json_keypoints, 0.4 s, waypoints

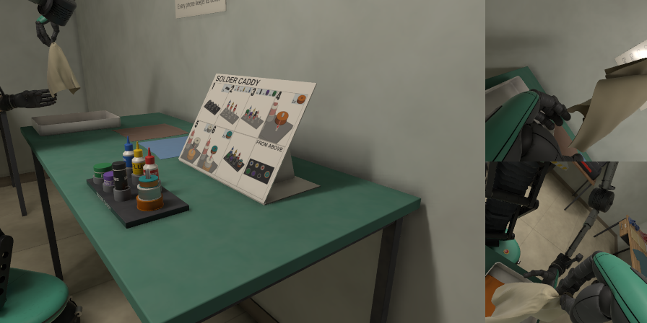R 493 -52 364, 12 3 -99, -72 69 -6, 0, tips 12 45 121, 23 53 126, 5 58 127, -13 47 121, -27 49 109. L 456 -19 161, -14 -98 16, -99 14 1, 50, tips 15 -15 124, 21 -79 125, 4 -79 125, -12 -80 122, -27 -82 109. Base. Camera -794 -1180 334, 93 22 -30, 24 -97 0
{"right": {"points": [478.6, -55.7, 483.3, 500.2, -58.6, 364.9, 485.9, -44.7, 363.6], "thumb": [11.7, 45.2, 121.2], "index": [23.4, 53.3, 126.2], "middle": [5.3, 58.4, 127.4], "ring": [-12.5, 47.0, 121.4], "little": [-27.1, 49.1, 109.4]}, "left": {"points": [473.0, 98.7, 142.3, 421.6, -13.6, 161.5, 490.6, -23.5, 161.1], "thumb": [14.9, -14.7, 124.4], "index": [21.2, -79.4, 125.4], "middle": [3.7, -79.3, 125.2], "ring": [-12.1, -80.0, 121.7], "little": [-27.4, -82.2, 109.4]}, "base": [0.0, 0.0, 0.000]}

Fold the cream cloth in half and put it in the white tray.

{"right": {"points": [478.5, -55.8, 483.4, 500.1, -58.7, 364.9, 485.8, -44.8, 363.7], "thumb": [18.4, 69.4, 107.9], "index": [19.4, 33.1, 116.8], "middle": [5.1, 42.3, 119.6], "little": [-27.0, 49.1, 109.4]}, "left": {"points": [468.4, 61.5, 135.9, 413.6, -46.8, 165.5, 482.4, -59.3, 165.0], "thumb": [14.9, -15.2, 124.5], "index": [21.2, -79.5, 125.4], "middle": [3.7, -79.4, 125.7], "ring": [-12.2, -79.9, 121.6], "little": [-27.3, -82.4, 109.3]}}
